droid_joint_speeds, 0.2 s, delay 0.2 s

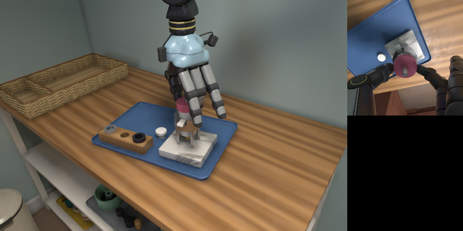R joints 38 40 39 107 -35 45 -144, 688 -101 172, 0 0 -100, -96 29 0, 49, tips 0 -37 175, 30 108 170, 0 35 177, -30 95 176. Torso joints 570. Base. Camera 286 356 504, 60 -61 -53, -74 -67 -6

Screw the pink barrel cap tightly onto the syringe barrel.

[-0.28, -0.12, -0.42, 0.01, 0.43, -0.13, 1.47, 0.78, 0.000, 0.000, 0.000, 0.000, 0.000, 0.000, 0.000, 0.000, 0.000, 0.000, 0.000, 0.000, 0.000, 0.000, 0.000, 0.00]
